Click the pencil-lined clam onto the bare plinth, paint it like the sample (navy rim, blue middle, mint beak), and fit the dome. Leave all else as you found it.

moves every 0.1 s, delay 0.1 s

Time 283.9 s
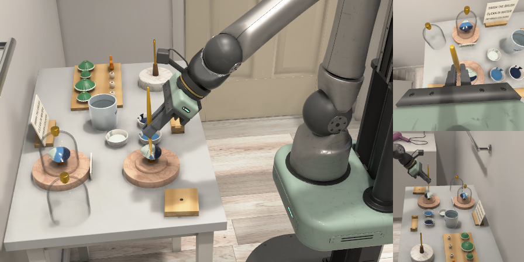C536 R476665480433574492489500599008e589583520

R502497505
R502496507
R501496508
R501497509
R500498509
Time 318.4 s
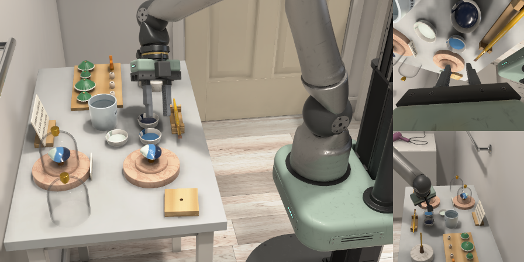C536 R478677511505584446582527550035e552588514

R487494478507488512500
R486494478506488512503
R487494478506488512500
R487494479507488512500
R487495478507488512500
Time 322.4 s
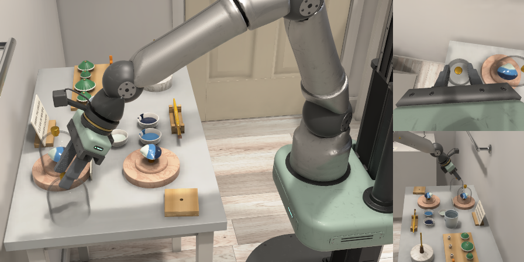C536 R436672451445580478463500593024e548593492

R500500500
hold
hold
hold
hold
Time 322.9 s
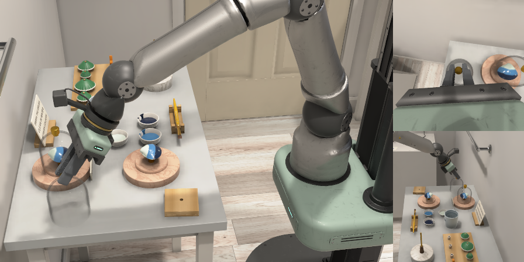C536 R436672451445580478463500593017e548593492

R500489500
R501476501
R508467507
R516466516500501500500
R527472525500502500500
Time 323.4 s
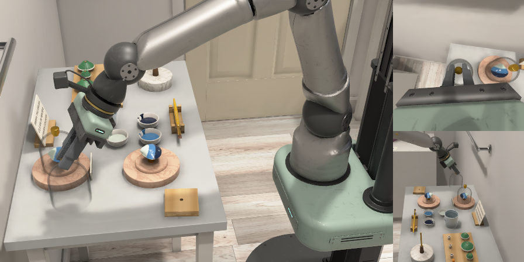C536 R438662453445580478463500593017e551591495

R535482533
R539488536500502500500
R539491537
R540494537501502499500
R540496538500503499500
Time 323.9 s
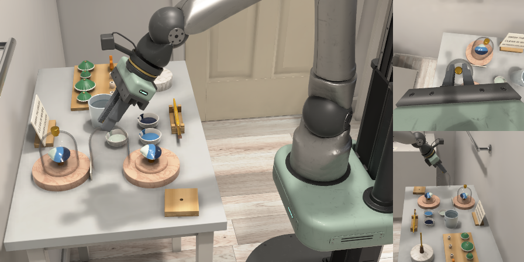C536 R460653473444580480467500594017e574583519

R540499537
R537501535500502500500
R523501521
R508500507
hold
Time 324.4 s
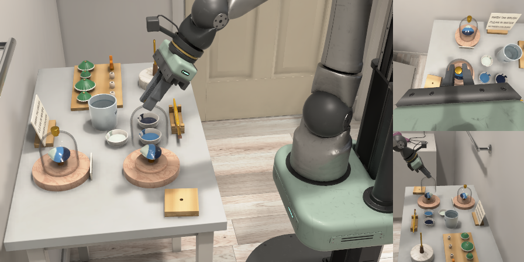C536 R475652487443580481469500595017e588584535

hold
R499509499501500499500
R498519499501500498500
R498525499501500498500
R500525500
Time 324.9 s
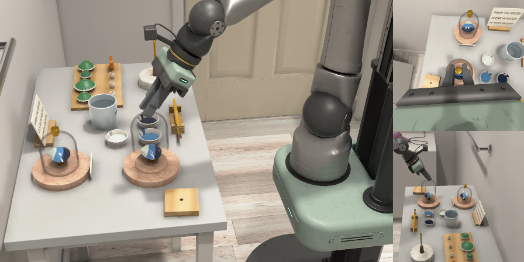C536 R474659486445582483469500595017e585584533

R501521500
R500515500
R500511500
R500508500
R500505500
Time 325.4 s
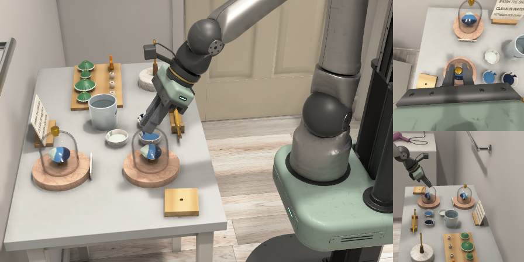C536 R475667487445582483469500595017e583583530

R500503500
hold
hold
R500503500500500499514
hold
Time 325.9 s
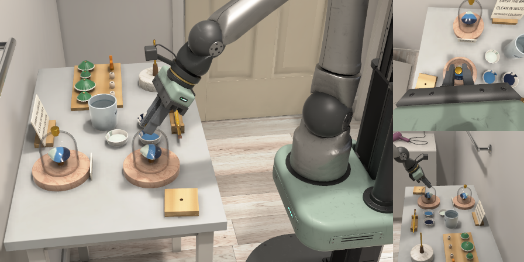C536 R475667487445582482469500595017e583583530

hold
hold
R500499500500500500520
hold
hold
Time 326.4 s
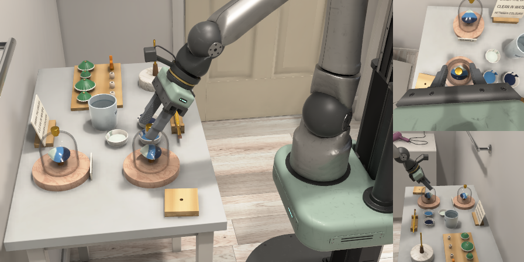C536 R475668487446582482469500595051e583583530

hold
R502495501500500500511
R505487502
R510479503500500500512e513502518
R513473504e516504522
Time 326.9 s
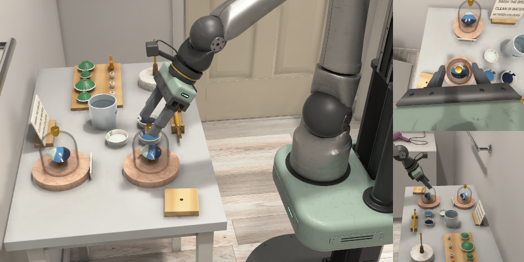C536 R477663487446582482469500595074e586584534

R515467505500500500516e519505523
R518462506
R519460507500500500513
R518460506
R516466505500500500508
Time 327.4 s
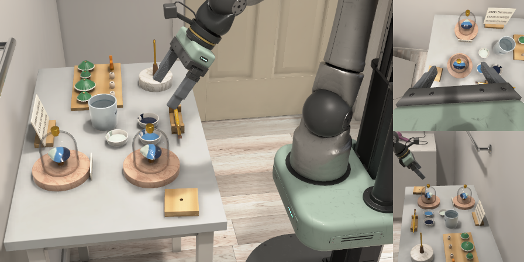C536 R487642490445582482469500595103e597587546

R512474504
R507483502
R503493501
R501499500
hold
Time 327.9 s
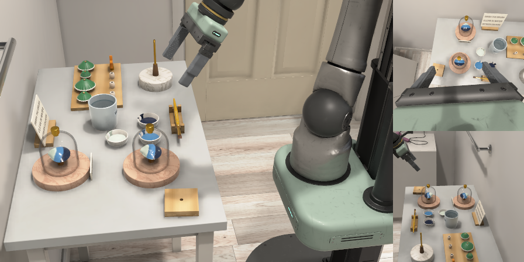C536 R490634492445582482469500595110e600589548

hold
hold
hold
hold
hold
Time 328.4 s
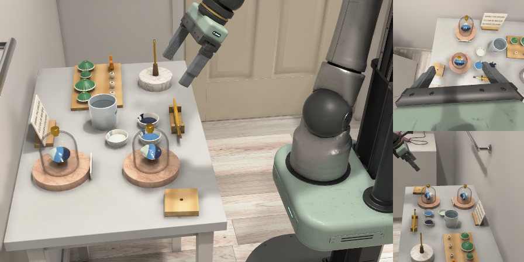C536 R490634492445582482469500595110e600589548

hold
hold
hold
hold
hold
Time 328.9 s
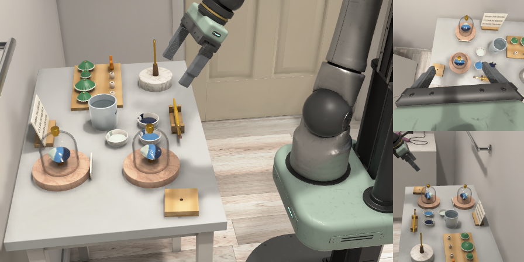C536 R490634492445582482469500595110e600589548

hold
hold
hold
hold
hold
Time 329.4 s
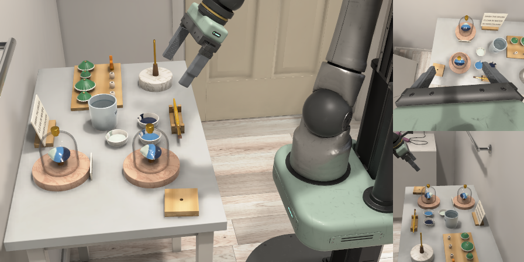C536 R490634492445582482469500595110e600589548

done
